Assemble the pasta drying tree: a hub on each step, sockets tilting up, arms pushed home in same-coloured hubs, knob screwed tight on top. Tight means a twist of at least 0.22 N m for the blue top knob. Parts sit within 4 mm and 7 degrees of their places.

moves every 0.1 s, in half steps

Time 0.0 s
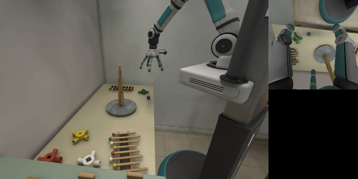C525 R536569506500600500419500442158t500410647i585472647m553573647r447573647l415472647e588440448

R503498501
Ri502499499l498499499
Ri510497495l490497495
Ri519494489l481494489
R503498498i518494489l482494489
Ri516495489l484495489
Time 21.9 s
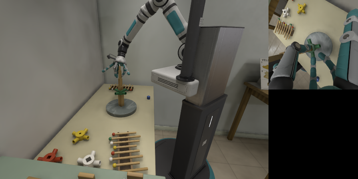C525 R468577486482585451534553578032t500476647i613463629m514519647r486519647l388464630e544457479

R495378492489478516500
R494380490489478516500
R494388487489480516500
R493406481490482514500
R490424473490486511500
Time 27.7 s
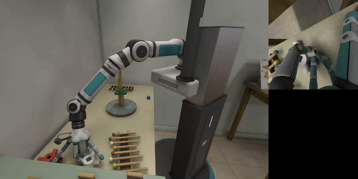C525 R438642354510589455495546589014t500482646i609464632m507512645r493511646l392465634e506524416

Ri494502505l506502505
Ri494502505m486477482r514475479l506502505
Ri494502505
hold
R501496502m487476482
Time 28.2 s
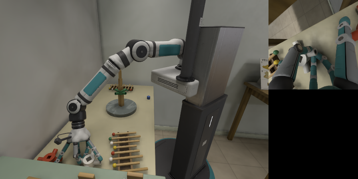C525 R438642354510589455495546589013t500482646i601467639m507512645r494511646l400467640e506524416

hold
R501498502r513474478
hold
hold
R503490501
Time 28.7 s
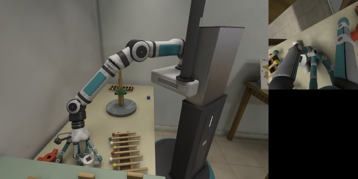C525 R438642354510589455495546589013t500482646i600468640m507512645r494511646l400467640e506524416

R503480501
R503466501m488476481r512474479
R503458501
R501462502
R501474502
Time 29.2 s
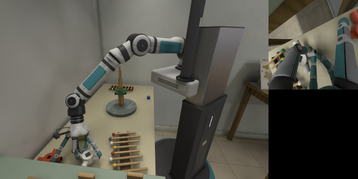C525 R438634354510589455495546589013t500482646i600468640m507512645r494511646l400467640e506517417

R501486502
Rt500532476m489475481r511473479
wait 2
R504492507
R507486515
R509474530503502501500
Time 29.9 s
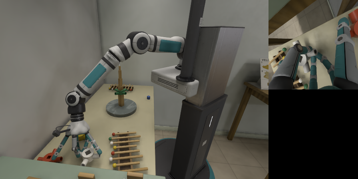C525 R438632355510589455495546589013t500482646i600468640m507512645r493511646l400467640e507514417

R511462545503504501500m490475482r510473479
R516448563503504501500
R520438577504506500500
R523426590507506500500
R524420598507506500500
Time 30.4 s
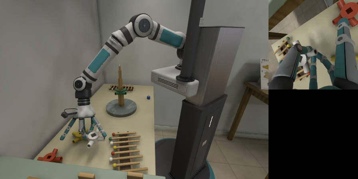C525 R442618373507590458499542591013t500482646i600468640m508511645r493511646l400467640e510493426

R526418602507506500500
R527420601507508500500r509472480
R526418599507510500500
R525418600507514500500
R526418602507518500500
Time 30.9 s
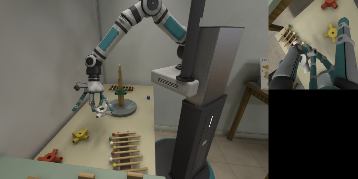C525 R448597400502593463507537593013t500482646i600468640m507512645r493511646l400467640e522470439

R527416601504522500500
R529416600504528500500m491475483
R529416600506536501500
R530416597506546501500
R531414596501554502500
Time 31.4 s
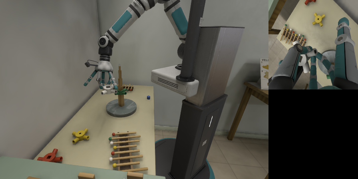C525 R455577424492594467529534589013t500482646i600468640m508512645r493511646l400467640e542453451

R533414595497564502500
R536416595492572503500m492475483r508472480
R536420595489574505500
R537424597486572504500
R537432602486564504500
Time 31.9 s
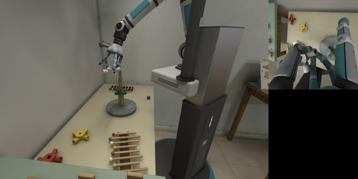C525 R463556450469591472574541553013t500482646i600468640m508511645r493511646l400467640e570443456

R537442602488552503500
R535458598494534501500
R532472593497520499500
R528484584501510497500
R524492572503506498500
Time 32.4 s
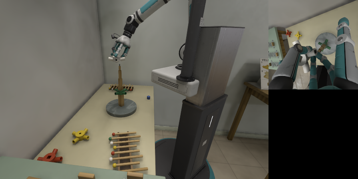C525 R472544478459588478587545520013t500482646i600468640m508511645r493511646l400467640e581442455

R517504553
R513514532502502499500m493475483r507472480
R507518515
R503518505
R503510501
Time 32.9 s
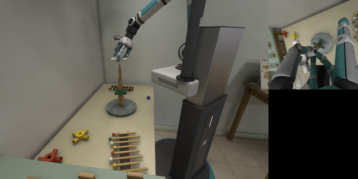C525 R475547486459589480587544519013t500482646i600468640m508511645r492510646l400467640e579442457

hold
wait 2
Rm494475483r506472480
R502498499
R503500498
hold
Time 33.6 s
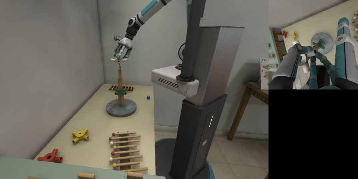C525 R475548486459589480588544519013t500482646i600468640m508511645r492510646l400467640e579442457

hold
hold
R504506500
R504518500503498501500m495475484r506472481
R504538500
R503556501
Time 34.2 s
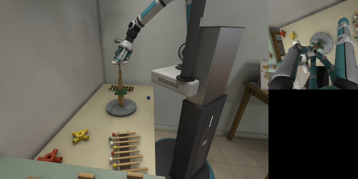C525 R475554485459589481587544521013t500482646i600468640m508511645r492510646l400467640e577442458

R503570501
R503578501
R503576501
R504566500
R504546500
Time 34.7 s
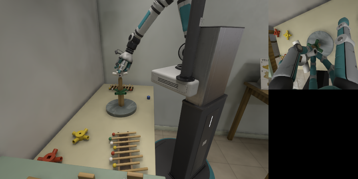C525 R475572485459589481587544521013t500482646i600468640m508511645r492510646l400467640e565445464

R503526501
R503510501
hold
hold
R503502501t499533475m496475484r505472481
R503504501498502501500
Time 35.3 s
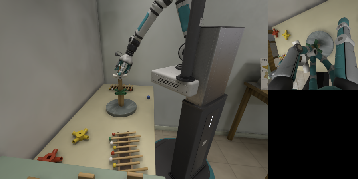C525 R475576486459589481587544521013t500482646i600468640m508511645r492510646l400467640e563446465

R502504499
R502502499
R503502498
R504502500
R504502500
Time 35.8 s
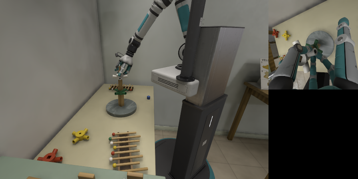C525 R475577486459589481587545520014t500482646i600468640m508511645r492510646l400467640e562446466

R504502502
R501502502
R501502502
R502502499
Rt499533475m497475485r504472481
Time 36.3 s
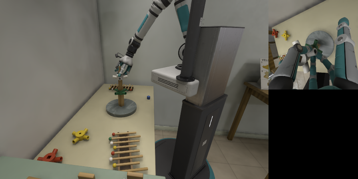C525 R475579486459589481587545519014t500481646i600468640m508511645r492510646l400467640e561446466

R502500499
hold
R503498501
hold
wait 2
R503506501
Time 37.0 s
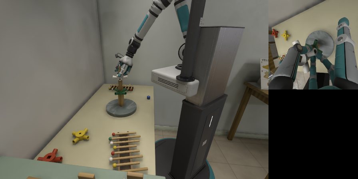C525 R475579486459589481587545520014t500481646i600468640m508511645r492510646l400467640e561446467

R503518501
R504534500
R504546500503502501500
R503546501
R503540501
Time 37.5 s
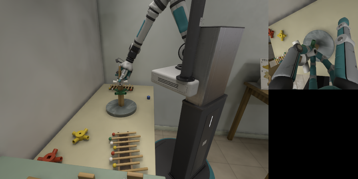C525 R475589486459589482587544519014t500481646i600468640m508511645r492510646l400467640e554449470

R503530501
R503518501
R503506501
hold
hold
R503500501500502500500t500519489m497488493r504485492
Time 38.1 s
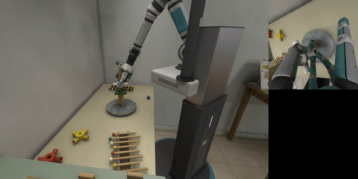C525 R475593486458589482587545520014t500481646i600468640m508511645r492510646l400467640e550451472

Rt500501500m499500500r501500500
Rt500499500m500501500r499500500
Rm501501500r499500500
Rt500500499r499500500
R502498499t500500499m502501500r499501500
R506488501500498500500t500496499i501500499m505504500r496504499l499500499
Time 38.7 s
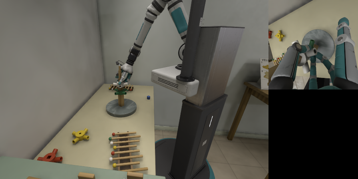C525 R476593486458589482588545519019t500478647i600468640m509513645r491512647l400467640e550451472

R512478504t500494499i507498495m507508500r492510499l493498495
R520460506m505507501r493509500
R524448509t500498500i508497493r496506501l491497493
R524456509t500502500i507498494m501502501r499502501l493498494
R518472506i507498494l494498495
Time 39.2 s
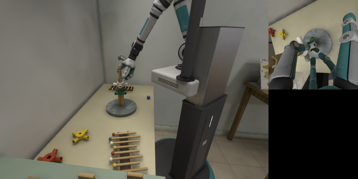C525 R480583488458589482587545520035t500474646i609465633m514520646r485520646l391465633e560447468

R507486503i505498495r501500500l496499496
R503494501l497499497
hold
Ri502499498
Rm500499500r501499500
